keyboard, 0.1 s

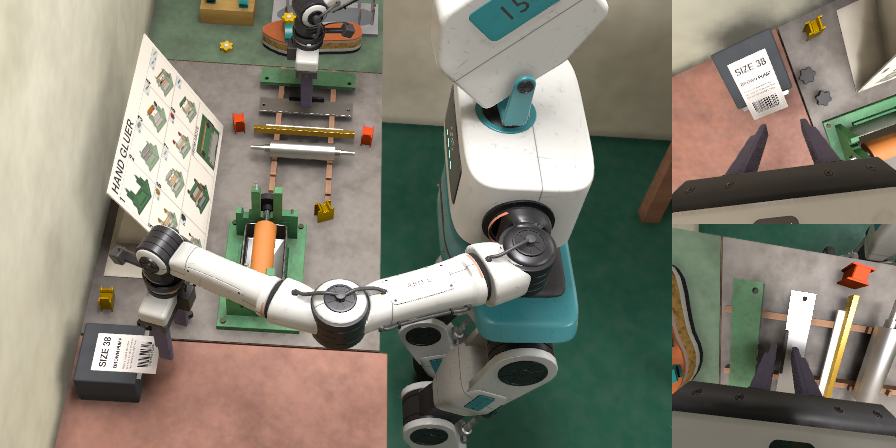R 18 1581 1584, 0 100 0, -4 0 -100, 26. L -207 1501 897, 0 100 0, 27 0 96, 61. Base. Camera 1616, 4 79 61, 100 -5 0

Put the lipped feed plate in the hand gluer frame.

R> x26
